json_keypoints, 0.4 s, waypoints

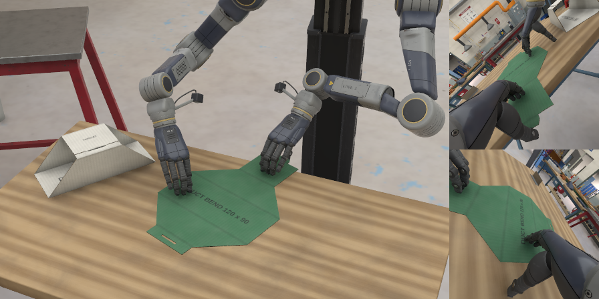R 407 -330 16, -1 -3 -100, 80 60 -2, 96, tips 15 -12 123, 21 106 124, 4 109 124, -13 107 122, -28 104 102. L 282 -100 7, 17 -10 -98, -87 46 -19, 80, tips 15 1 125, 21 -94 125, 4 -93 125, -12 -95 121, -28 -96 107. Base. Camera 1753 166 1071, -80 -22 -56, -25 97 -2
{"right": {"points": [407.7, -327.0, 135.7, 360.4, -364.8, 17.0, 453.2, -295.4, 14.5], "thumb": [15.0, -12.1, 123.0], "index": [21.1, 106.0, 124.1], "middle": [4.1, 108.6, 123.8], "ring": [-12.5, 106.7, 121.6], "little": [-28.1, 104.4, 102.2]}, "left": {"points": [261.7, -88.2, 124.6, 238.8, -76.8, -2.8, 325.4, -122.4, 16.6], "thumb": [14.9, 0.9, 124.5], "index": [20.8, -94.4, 125.1], "middle": [3.9, -93.3, 124.9], "ring": [-12.2, -94.8, 121.5], "little": [-27.8, -96.1, 106.6]}, "base": [0.0, 0.0, 0.000]}

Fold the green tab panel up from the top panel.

{"right": {"points": [411.1, -325.3, 125.3, 358.4, -365.7, 9.7, 450.8, -295.9, 1.5], "thumb": [14.9, -12.0, 123.1], "index": [21.1, 105.6, 124.3], "middle": [4.0, 103.5, 128.2]}, "left": {"points": [268.7, -92.7, 127.5, 239.1, -77.2, 1.7, 327.4, -123.8, 15.6], "thumb": [14.9, 0.4, 124.1], "index": [20.7, -94.4, 125.0], "middle": [4.2, -94.5, 125.5], "ring": [-12.2, -94.6, 121.5], "little": [-28.1, -96.5, 106.4]}, "base": [0.2, 0.1, 0.000]}
